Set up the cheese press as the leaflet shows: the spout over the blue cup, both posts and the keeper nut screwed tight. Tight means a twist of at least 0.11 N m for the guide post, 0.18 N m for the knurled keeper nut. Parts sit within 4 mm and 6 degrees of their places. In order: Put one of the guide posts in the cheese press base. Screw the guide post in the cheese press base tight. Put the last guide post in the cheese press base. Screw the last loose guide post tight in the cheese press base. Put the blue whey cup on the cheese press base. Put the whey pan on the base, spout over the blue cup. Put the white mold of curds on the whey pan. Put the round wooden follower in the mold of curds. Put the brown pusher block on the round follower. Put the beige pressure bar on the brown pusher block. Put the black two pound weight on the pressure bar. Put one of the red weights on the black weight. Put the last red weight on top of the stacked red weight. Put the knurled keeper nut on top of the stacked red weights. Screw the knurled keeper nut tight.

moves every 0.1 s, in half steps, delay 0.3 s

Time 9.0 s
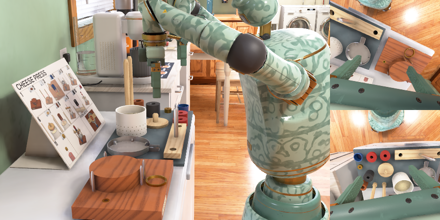C518 R516573612501600500505500400110e529530682 L494576524501600500506500400110e547541478

hold
L500498500 B501503502
B504510506
B507520512
R500498494 L500502494 B510531519
B513541525
B516549529
B518555533
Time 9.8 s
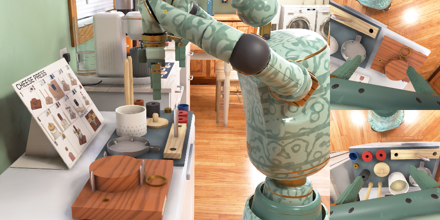C518 R514573604501600500508500400110e526530676 L494575515501600500508500400110e548541472

B519560536
B520564538
B520565539
B520564539
B520562538
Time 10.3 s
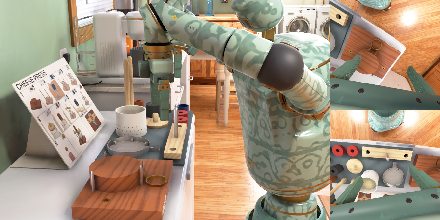C518 R507573563501600500519500402110e511530638 L497576472501600500520500402110e555541439

B519558535
B517552531
L503498503 B514545527
B512536522
B509526516
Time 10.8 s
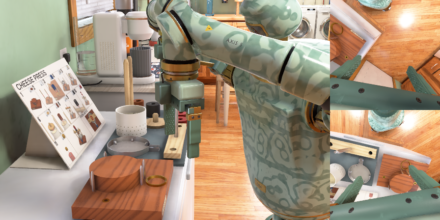C518 R505573514501600501533500405110e499530589 L508576423501600501533501406110e570541398

B505515509
hold
hold
hold
hold
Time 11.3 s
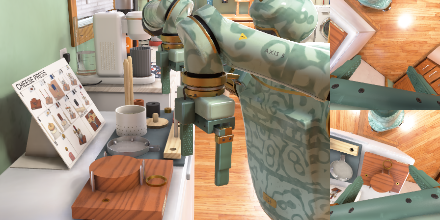C518 R506573493501600501538501408110e495530564 L515576402501600501539501408110e580541377

hold
hold
hold
hold
hold
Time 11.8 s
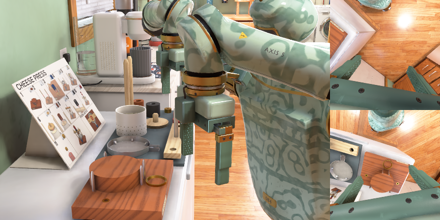C518 R506573493501600500538500408110e495530563 L515576403501600501539500408110e580541377

R501496501 L501496501
R503488503e503492500 L503488503e506484506
R504476501e507480502 L504476501e511466509
R504466501e511466503 L504462501e513452513
R504456501499500501500e514456503 L504454501499500501500e511444514
R504446501e518450502 L503446503e511440517
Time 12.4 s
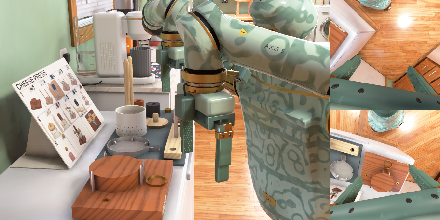C518 R506572494501600500538500408110e495530564 L515574403501600501539500408110e580540378

R501444501e518450502 L501444501e508442517
R500450500e517452500 L501448501e507446516
R500454500e516454499 L501454499e507450513
R503456500e514454500 L501456499e507452513
R503456500e514454500 L501456501e505452511
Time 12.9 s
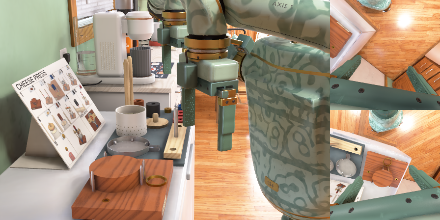C518 R507559494500600500538500408110e500518564 L515561403500600500539500408110e583525382

R500456500e514454500 L501456501e505452511
R499456501e514454500 L500456500e505454511
R500460500e511458500 L500460500e504458510
R500460500e510460499 L500460500e503458509
R500458500e511456500 L500458500e504456510
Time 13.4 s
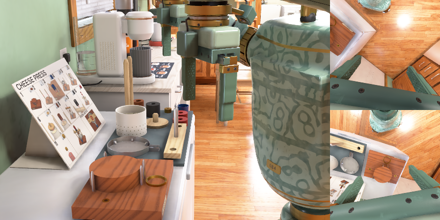C518 R507547494500600500538500408110e503506565 L516549403500600500539500408110e584512386

R501456501e513454499 L500456500e503454511
R501458501e510456499 L501458501e501458510
R500458500e510458499 L500458500e501458510
R499460499500500500500e509458497 L499460499500500500500e501458510
R500466500e507460499 L500466500e501462507
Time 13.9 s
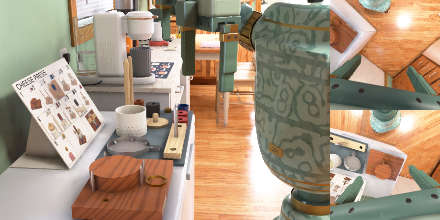C518 R507536494500600500538500408110e507494565 L515538403500600500539500408110e585500388

R500476500e504468499 L500476500e500468503
R500488500e501482499 L500488500500500500500e500482503
R500496500501500499500
hold
hold
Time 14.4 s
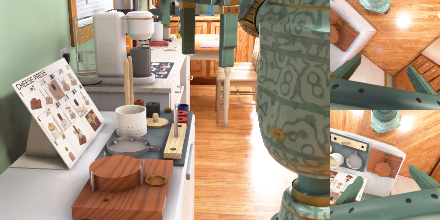C518 R506528494500600500538500408110e509484565 L515530403500600500539500408110e585490390

hold
R501498504499502501460 L504498499
R494504523499508501460 L516498493500498500500
R484512546500516500460 L531498486500496500500
R476520573500524500474 L551498478500494500500
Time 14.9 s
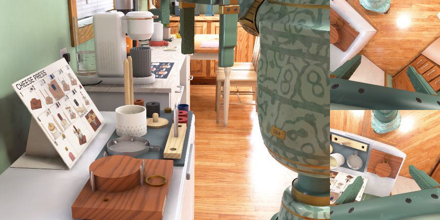C518 R506528494501600501538500408110e509483564 L515530403501600500539500408110e585489390

R472524591500530500500 L564498471500492500500
R470526601500534500500 L567498469501492499500
R467528604500536500500 L563498470501492499500
R464530604501538501500 L550500477500492500500
R466530605501538501500 L534500484
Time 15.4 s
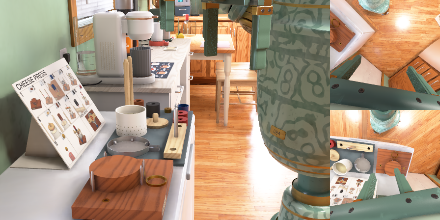C518 R501533510501600500519500402044e508488579 L526530397500600500543500410110e595490385

R467528604500536500500 L519498493
R466528605501536499500 L507498499
R466530605503538500500
R467530604501538501500
R467528604501536501500
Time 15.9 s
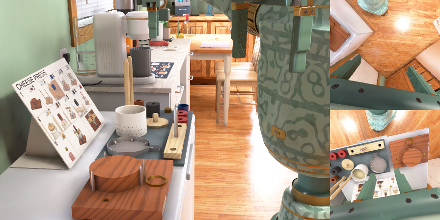C518 R492541537500600499486499401044e514498603 L536530393500600501547501412110e606492381

R466528605501536501500
R466530605503536500500
R466530605501536499500
R464528604500538500500
R466528605501538501500
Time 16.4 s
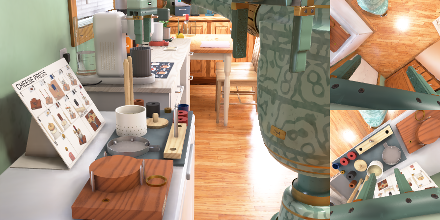C518 R483549565500600499454499411044e525510620 L536530393500600501547500412110e606492381

R466530605503536500500
R466530605503536500500
R466530605501536501500
R466528605501536501500
R467526601503536500500
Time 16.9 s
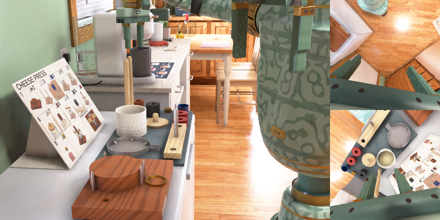C518 R475557592500600499428500431044e533521628 L536530393500600501547500412110e606492381

R470526593503534500500
R475520575501526501500
R482514553501518501500
R490506527
R496500510
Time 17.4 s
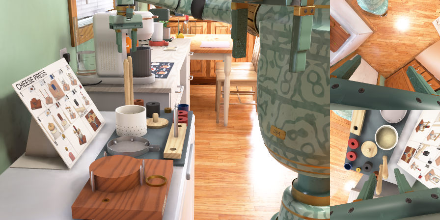C518 R467565617501600499410500457044e536525630 L535530393500600501547500412110e606492381

hold
R500498500
hold
hold
R501524499
R503550497501500499500
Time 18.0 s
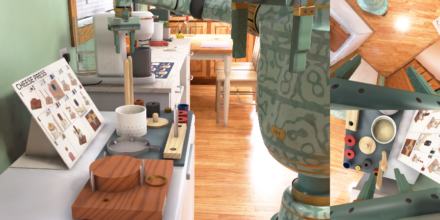C518 R465566623500600500408500461044e535524629 L535530393500600501547500412110e606492381

R503572497
R501578499
R500570500
R500552500500500500500
R500526500
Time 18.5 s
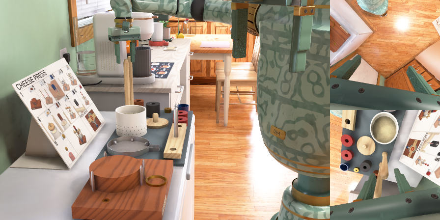C518 R465577622501600501408501461044e536526630 L535530393500600501547500412110e606492381

R500508500
hold
hold
R501498499500500500460
R501498499500500500460
R500498500500500500470
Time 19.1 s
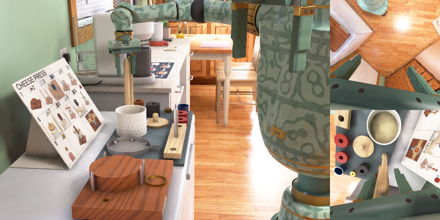C518 R465587622501600501408501462044e536527630 L535530393500600501547500412110e606492381

hold
R501488501
R503468500
R501444496500496500500
R500422489500488500500
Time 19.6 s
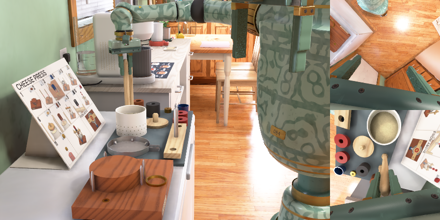C518 R465586622501600501408501462019e536527630 L535530393500600501547500412110e606492381

R500410472500482500500
R501406449500480500500
R501414429500480500500
R499426412500482500500
R499442401500480500500
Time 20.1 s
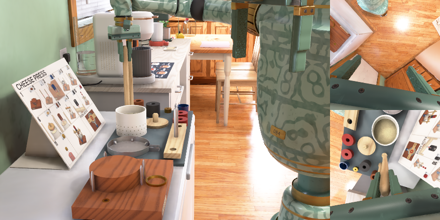C518 R465571619501600500411501455019e535525629 L535530393500600501547500412110e606492381

R500454394500478500500e467460471
R501466388499472499500
R499474387500466500500
R501484385500462500500
R501490385499464501500
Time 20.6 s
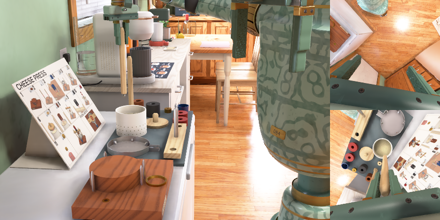C518 R464554597500600501420501440019e528517624 L535530393500600501547500412110e606492381

R499494384497468500500
R499496384497470500500
R499500384500472500500
R499504384500474500500
R501506383497476500500
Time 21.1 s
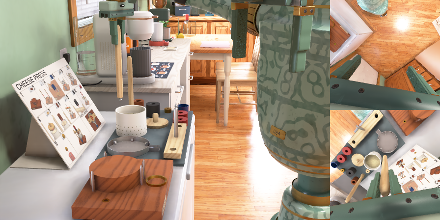C518 R464549567500600501442501418019e517509612 L535530393500600501547500412110e606492381

R501506383497478500500
R499508384499478501500
R499508384499478501500
R499508384497478500500
R499510384499476501500
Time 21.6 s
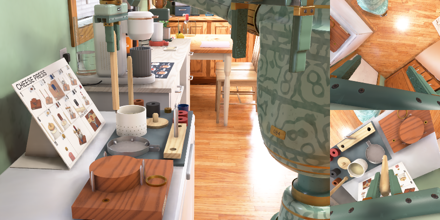C518 R463550536500600501463501407019e506505593 L535530393500600501547500412110e606492381

R501514385499472501500
R501516385499468501500
R501522385499464501500
R499528387499464501500
R499538390497470500500
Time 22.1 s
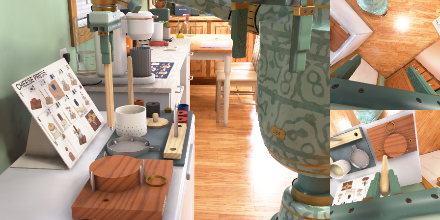C518 R463553506500600501484501401019e499504568 L535530393500600501547500412110e606492381

R499546395499480501500
R499560407499486501500
R500574422499486501500
R499574448499486501500
R499560473499488501500
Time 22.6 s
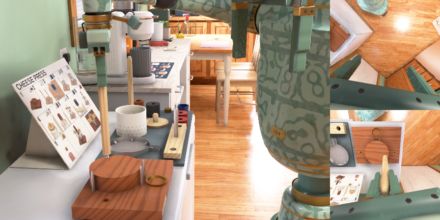C518 R463561477500600501511501401019e501509539 L535530393500600501547500412110e606492381

R499540490499492501500
hold
hold
hold
hold
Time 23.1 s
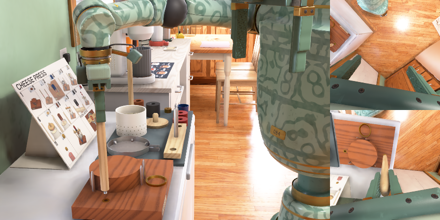C518 R463577465500600500521500402019e505520524 L535530393500600501547500412110e606492381

hold
R500508503501500499500
R500518503501500496500
R501522501
R500518500
R499514501
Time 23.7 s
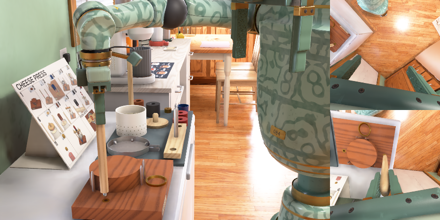C518 R462578465500600500522500402019e505520524 L535530393500600501547500412110e606492381

R499518501
hold
hold
R500518500
hold
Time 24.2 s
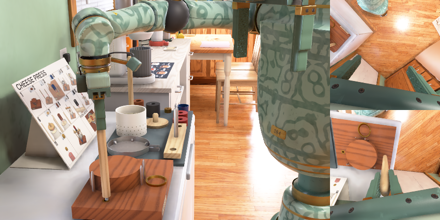C518 R462581465501600500522500402019e505523523 L536530393500600501547500412110e606492381

hold
R500504500
R500492500
R500482500
R501474501
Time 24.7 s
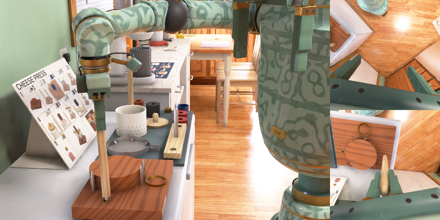C518 R462581465501600500522500402019e505523523 L536530393500600501547500412110e606492381

R503482503
hold
hold
hold
hold
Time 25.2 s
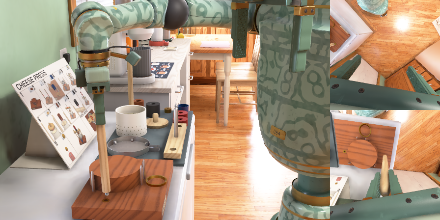C518 R462578465501600501522500402019e505520523 L536530393500600501547500412110e606492381

hold
hold
R499508499499500501500
R499518499500500503500
R500522500
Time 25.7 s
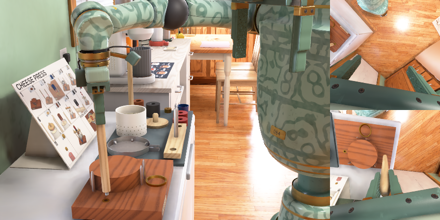C518 R462578465501600501522500402019e505520523 L536530393500600501547500412110e606492381

R500518500
R500516500
R501514501
R501508501
hold
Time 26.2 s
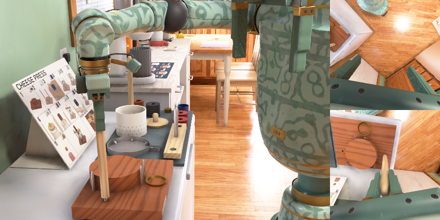C518 R462582465500600501522501402019e505523523 L535530393500600501547500412110e606492381

hold
hold
R496504501500544500500
R496504501500588500500
R496504501500608500500
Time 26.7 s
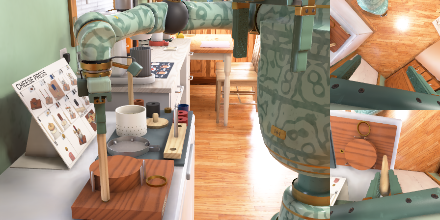C518 R463583465500600501522501402019e505523523 L536530393500600501547500412110e606492381

R496504501500610500500
R496504501500610500500
R496504501500610500500
R496504501500610500500
R496504501500612500500e500514500
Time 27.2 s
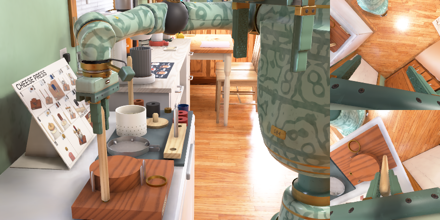C518 R463583465500600501454500411019e505524523 L536530393500600501547500412110e606492381

R496504501500612500500
R496504501499610499500
R496504501499610499500
R496504501500610500500
R496504501500610500500
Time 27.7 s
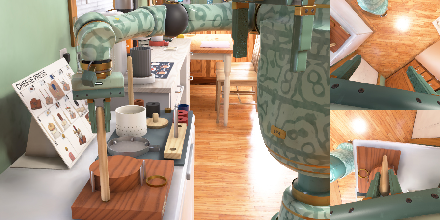C518 R462583465499600501400500491019e505526523 L536530393500600501547500412110e606492381

R497504503500610500500
R497504503500610500500
R497504503500610500500
R497504503500612500500
R496504501500612500500
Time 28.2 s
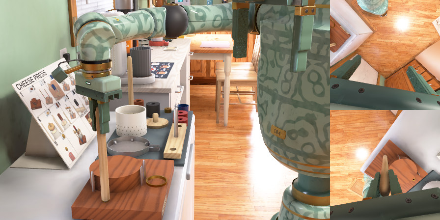C518 R462583465500600501437499578019e505527523 L536530393500600501547500412110e606492381

R496504501500610500500
R496504501500610500500
R496504501500610500500
R496504501499610499500e500518500
R496504501499612499500
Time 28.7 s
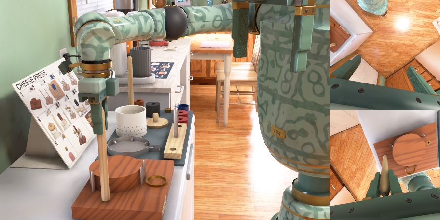C518 R462583465499600501532500595019e505528523 L536530393500600501547500412110e606492381

R496504501500612500500
R496504501500610500500
R496504501501610499500
R496504501501610499500
R496504501500610500500
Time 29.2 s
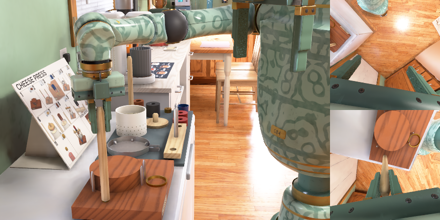C518 R462583465500600500597500525019e505530523 L536530393500600501547500412110e606492381

R496506501500610500500
R496506501501604499500
R496504501499568499500
hold
hold
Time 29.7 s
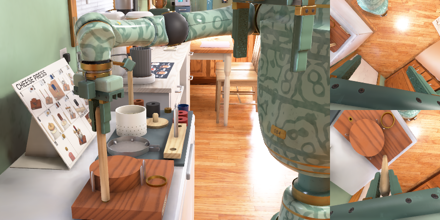C518 R463583465499600501574501433019e505532523 L536530393500600501547500412110e606492381

hold
R497502500500502500515
R500500500500494500509
R501498499499456499500
R503496500499414499500
